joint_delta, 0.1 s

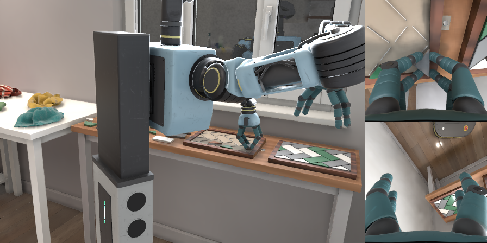R joints -10 106 28 126 114 -95 -48, 353 -312 274, 0 0 -100, 0 100 0, 112, tips 19 -66 131, 19 66 131, -19 66 131, -19 -66 131. L joints 84 31 -102 94 -98 67 6, 485 77 42, 7 -12 -99, 51 -85 13, 8, tips 18 11 130, 19 -13 130, -19 -12 130, -19 13 130. Torso joints 688. Base. Camera -443 -841 506, 52 81 -28, 84 -54 3

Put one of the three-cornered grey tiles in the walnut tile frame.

Rt500500500i500500500m500500500r500500500 L491496496493492491501492t500494498i500512495m500510496r500490496 B500500500
